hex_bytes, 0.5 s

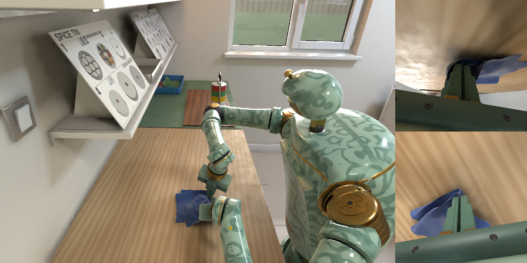R 61 649 724, -11 96 25, 91 20 -38, 2. L 58 648 623, -14 73 67, -99 -12 -7, 2. Base. Camera 676, 1 47 88, 100 -2 0

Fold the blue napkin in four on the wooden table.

80A81F80A800800800FBC80A7E0800800800800F31800800800
